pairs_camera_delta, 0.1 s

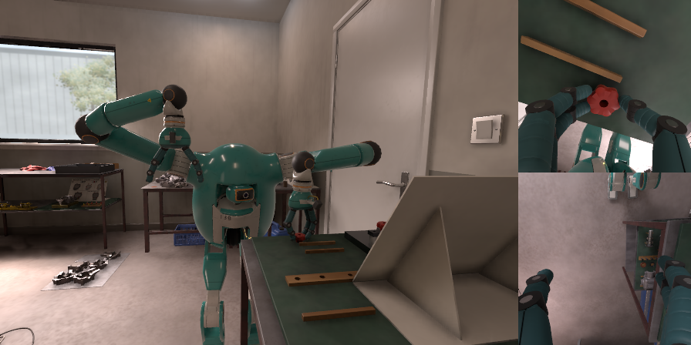R -251 14 730, -2 99 10, 99 0 15, 126, tips 0 -75 146, 12 74 147, -12 74 147. L 132 202 790, -3 99 12, -87 3 -48, 33, tips 0 26 146, 12 -24 147, -12 -25 147. Base. Camera 1178, 2 -99 -10

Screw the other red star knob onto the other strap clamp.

L: position x=+0 y=+0 z=+0 grip=-15 thumb thumb_x=+0 thumb_y=-5 thumb_z=-2 index index_x=+0 index_y=+4 index_z=-2 middle middle_x=+0 middle_y=+4 middle_z=-2 | base forward=+0 left=+0 turn_left=+0.0
